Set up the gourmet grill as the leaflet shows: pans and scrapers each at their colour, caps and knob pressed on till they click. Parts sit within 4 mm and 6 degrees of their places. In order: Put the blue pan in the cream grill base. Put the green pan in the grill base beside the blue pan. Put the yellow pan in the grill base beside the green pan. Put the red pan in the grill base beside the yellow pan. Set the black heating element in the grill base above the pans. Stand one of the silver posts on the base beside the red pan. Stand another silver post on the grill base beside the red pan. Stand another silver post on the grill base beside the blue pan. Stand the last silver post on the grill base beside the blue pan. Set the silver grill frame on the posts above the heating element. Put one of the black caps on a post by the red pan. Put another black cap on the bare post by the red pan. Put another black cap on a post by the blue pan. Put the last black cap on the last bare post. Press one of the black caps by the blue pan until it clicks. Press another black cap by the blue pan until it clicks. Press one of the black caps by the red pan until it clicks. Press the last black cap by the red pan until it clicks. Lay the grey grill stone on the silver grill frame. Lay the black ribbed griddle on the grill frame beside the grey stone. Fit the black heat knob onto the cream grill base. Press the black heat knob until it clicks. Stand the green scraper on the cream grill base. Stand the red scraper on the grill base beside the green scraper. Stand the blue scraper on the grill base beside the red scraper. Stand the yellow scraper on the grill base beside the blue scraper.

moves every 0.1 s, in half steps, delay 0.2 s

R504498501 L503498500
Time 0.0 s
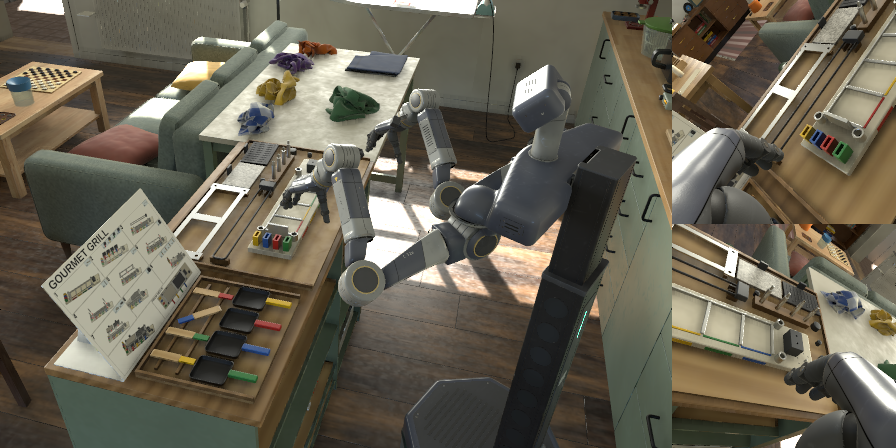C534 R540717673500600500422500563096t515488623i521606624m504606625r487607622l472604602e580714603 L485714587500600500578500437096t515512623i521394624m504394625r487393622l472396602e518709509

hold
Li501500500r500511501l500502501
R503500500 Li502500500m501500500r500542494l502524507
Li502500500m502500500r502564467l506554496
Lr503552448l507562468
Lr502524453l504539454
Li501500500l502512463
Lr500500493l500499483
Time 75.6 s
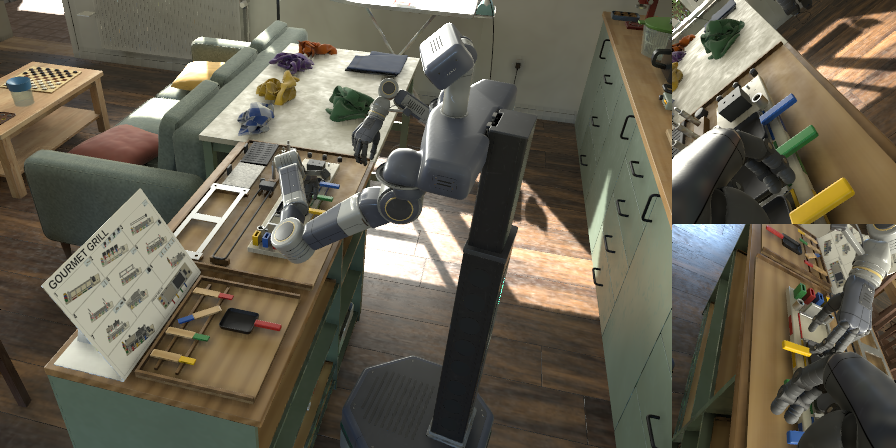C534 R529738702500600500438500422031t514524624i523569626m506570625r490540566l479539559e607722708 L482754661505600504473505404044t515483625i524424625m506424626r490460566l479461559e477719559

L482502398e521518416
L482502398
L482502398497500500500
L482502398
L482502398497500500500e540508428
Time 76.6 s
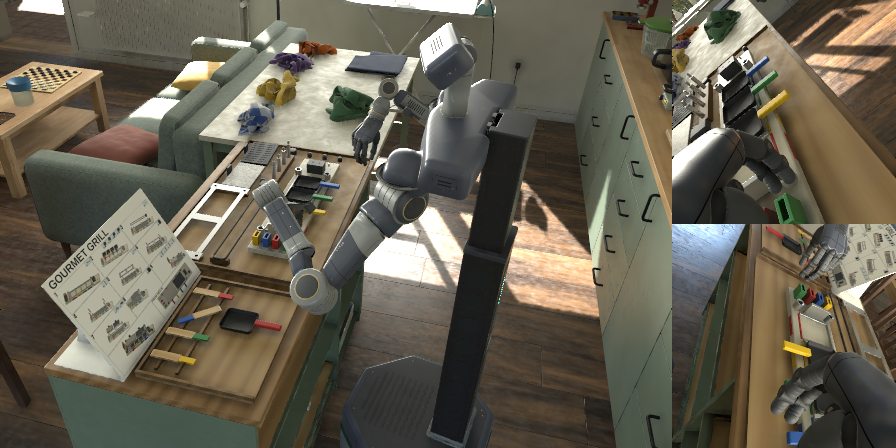C534 R529738702500600500438500422031t514524624i523569626m506570625r490540566l479539559e607722708 L471751605502600503476504403044t515483625i524424625m506424626r490460566l479461559e496726514

L481504400
L481502400497498500500
L481500400e539490464
L481502400499500502500e535486466
L483502401499500502500e534486470
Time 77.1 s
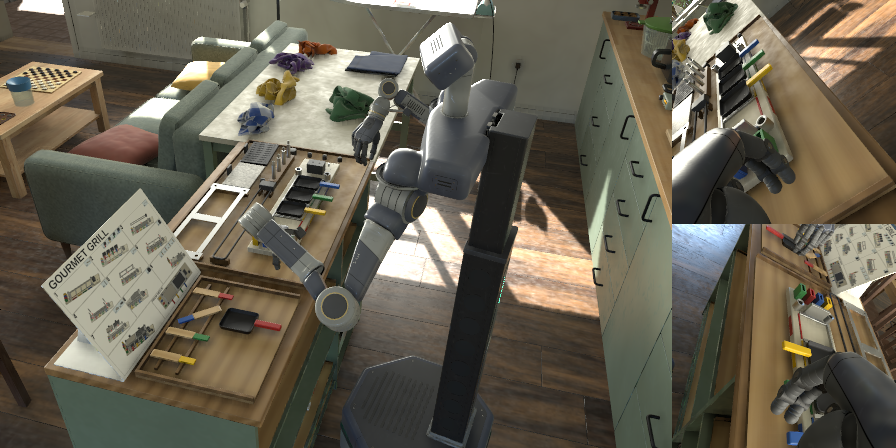C534 R529737701500600500438500422031t514524624i523569626m506570625r490540566l479539559e607722708 L465752578502600502477502403044t515483625i524424625m506424626r490460566l479461559e509725502

L483502401497498500500e529486474
L483502401497498500500e524484478
L482508406e518486481
L484520412499500502500e515490486
L488532435
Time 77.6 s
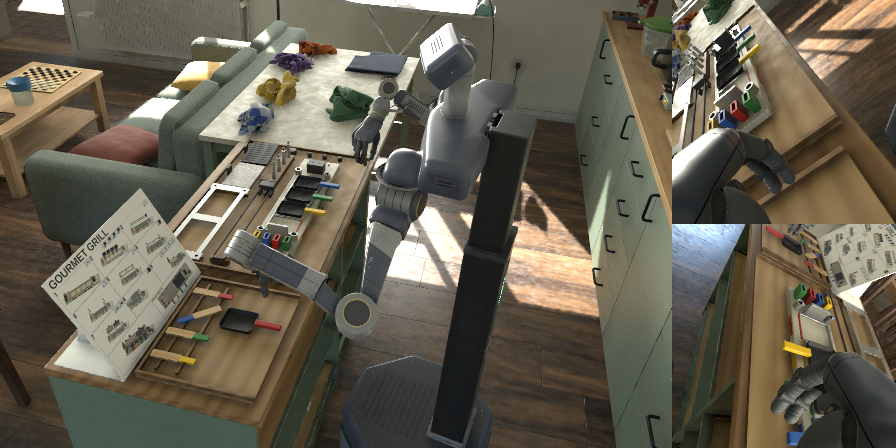C534 R529737701500600500438500422031t514524624i523569626m506570625r490540566l479539559e607722708 L459753550500600501478501403044t515483625i524424625m506424626r490460566l479461559e517721495

L495538466497500500500
L500532490
L501514498
hold
L503498500
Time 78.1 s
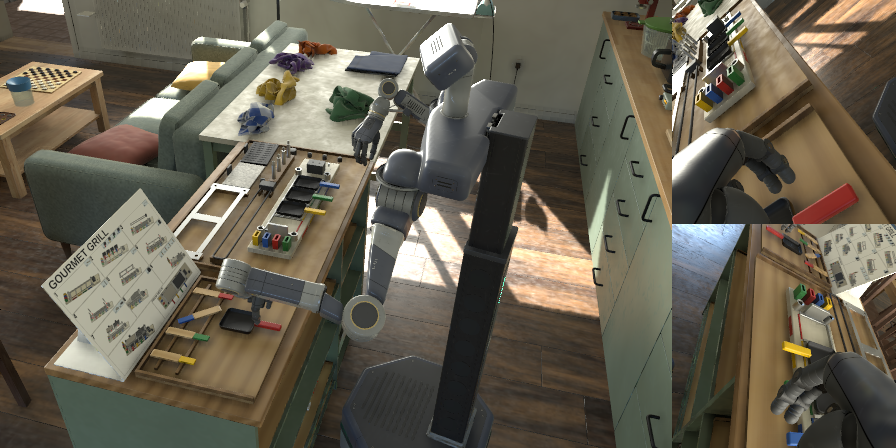C534 R528737701500600500438500422031t514524624i523569626m506570625r490540566l479539559e607722708 L457761538500600500478500403044t515483625i524424625m506424626r490460566l479461559e520723495

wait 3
L502498501
hold
L502500501
hold
hold
L500518500t500495500i500504500m500505500
L500536500t500494500i500505500
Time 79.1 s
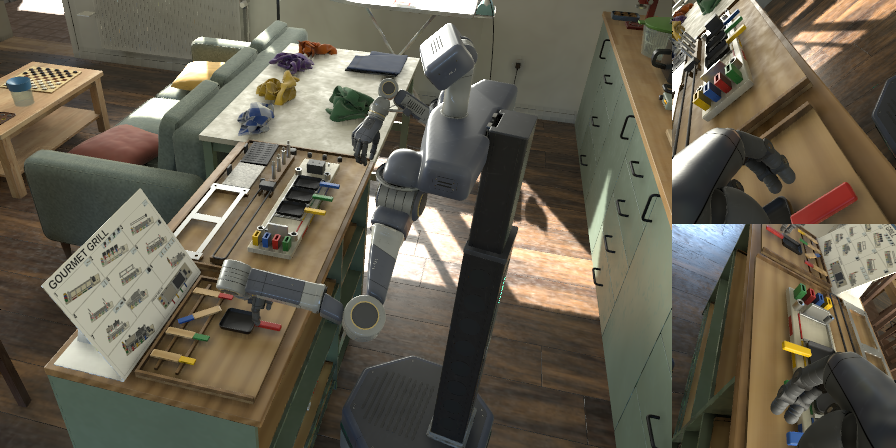C534 R528737701500600500438500422031t514524624i523569626m506570625r490540566l479539559e607722708 L457761539500600500478500403044t515483625i524424625m506424626r490460566l479461559e520723495

L499540502m500506500
L500534500500502503500t500495500i500505500m500505500
L501518498t500497499i500501500m500502499
L501506498500500500500t501487497i499506499m500506498r500499498l500500499
Lt500496499i499502500m500503499r500499500l501500500
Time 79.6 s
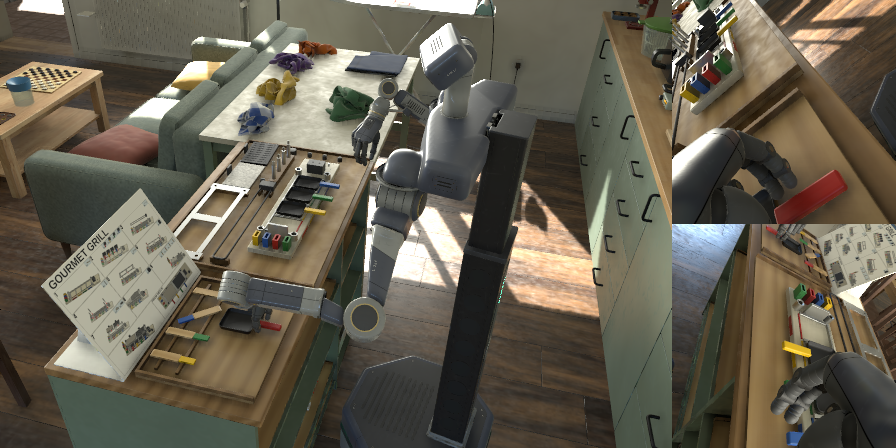C534 R528737701500600500438500422031t514524624i523569626m506570625r490540566l479539559e607722708 L456770539499600500477500403029t515476625i524430625m506431625r490460566l479461559e520726497

L502498501t501487497i499507499m500507498r500500498l500500499
Lt499502501i500501500m500501501r500500501l500500501
Lt499501501i501503500m500502501
Lt499505502i501498501m500498501
Lt501491498i500504499m500504498r500500499l500500499
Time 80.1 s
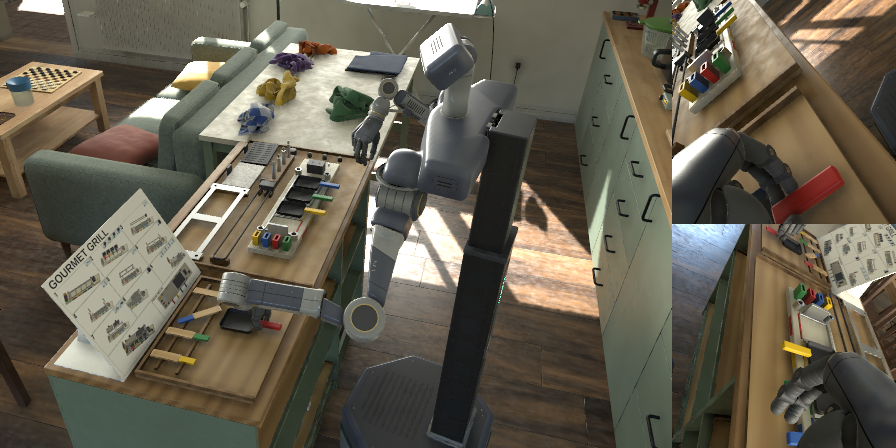C534 R528737701500600500438500422031t514524624i523569626m506570625r490540566l479539559e607722708 L456770539500600500477500403018t515469624i524435625m506436625r490460566l478461560e520726498

Lt502478493i498511497m499510496r500500497l501500497
Lt503471488i498515495m499514494
Lt503475489r500500497l501499497
Lt503474489i498513496m500513495r500500497l501499497
Lt503475489
Lr500500497l500500498
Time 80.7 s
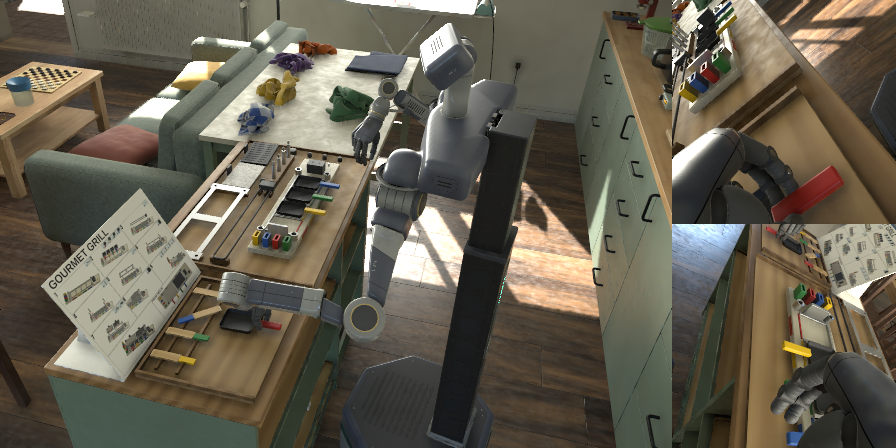C534 R528737701500600500438500422031t514524624i523569626m506570625r490540566l479539559e607722708 L456770539500600500477500403012t515465623i524438625m506438624r490460562l479460556e520726498

Ll500500498
L503496500r500499497l500500498
L503484500500500503500e503490492
L503470500501500506500i498514495m498514494l500499498
L504466498501500506500r499499498
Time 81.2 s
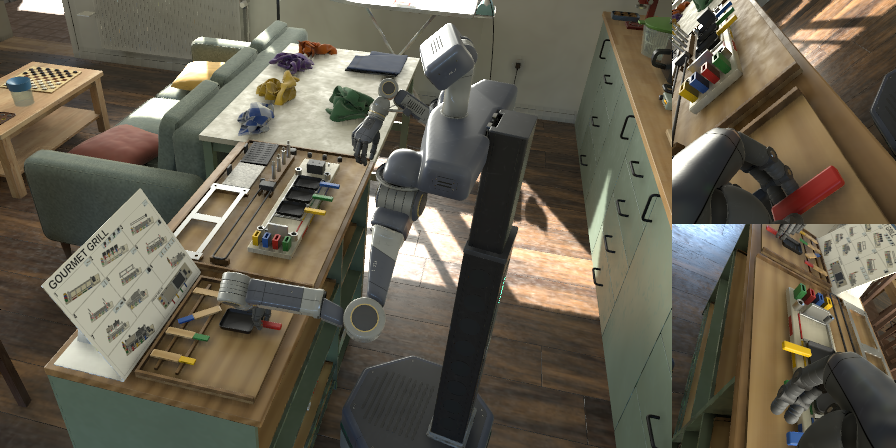C534 R528737701500600500438500422031t514524624i523569626m506570625r490540566l479539559e607722708 L456770539499600500477500403012t515465623i523438625m507438625r490459558l479460553e521725497

L503468500
L501478498500500503500
Lt502475489r500498499l500499500
hold
hold
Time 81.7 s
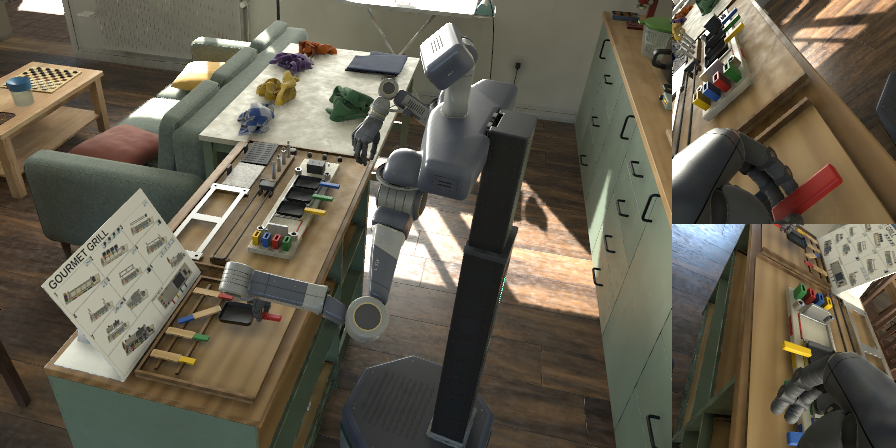C534 R529737701500600500438500422031t514524624i523569626m506570625r490540566l479539559e607722708 L456763539496600501477500403012t515465623i523437625m505438625r490458556l478459551e521724496

L505478511
L508460523
L511462553
L516474583e481504509
L520482598e478506514
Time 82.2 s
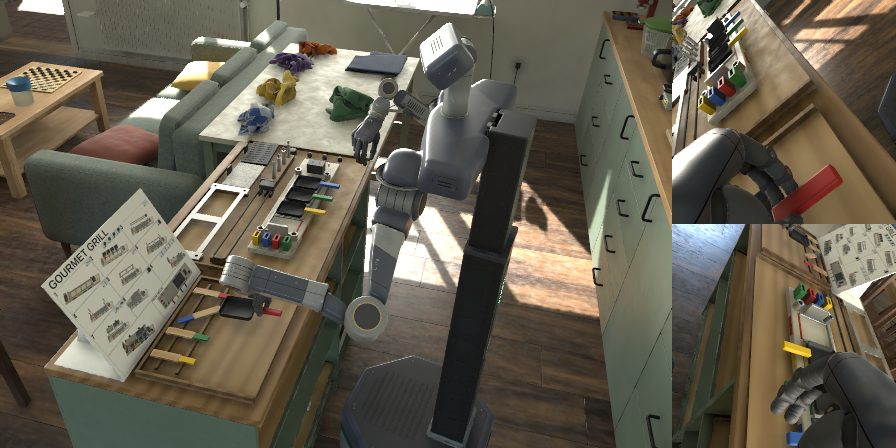C534 R528737701500600500438500422031t514524624i523569626m506570625r490540566l479539559e607722708 L457757542496600501477500403012t515465623i523437625m505438625r490457556l478458551e520723496

L523484601e472510519
L523486601e466510523
L522486600e460506525
L522484600502502501500e453502530
L522484600e450500535
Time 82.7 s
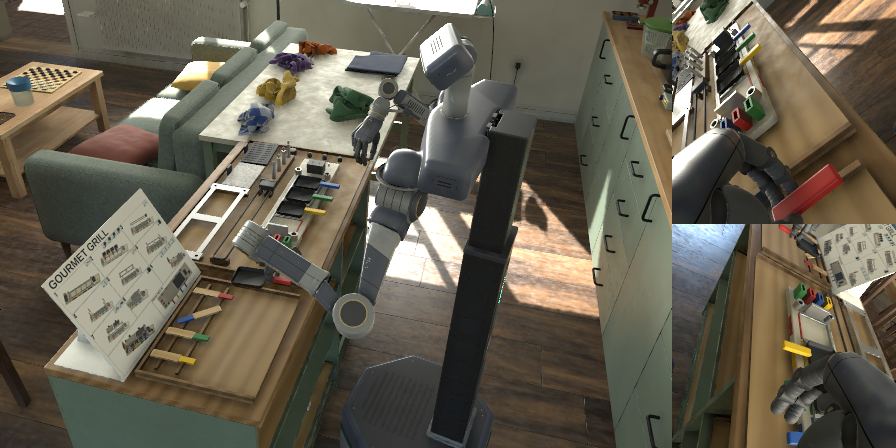C534 R528737701500600500438500422031t514524624i523569626m506570625r490540566l479539559e607722708 L463753570496600500477499403012t515465623i523438625m505438625r490457556l478458551e511725501

L522484600e446498540
L522486600t501476489m500514493e443496545
L522486600e441494551
L522484600e439490557
L522484600e440486563
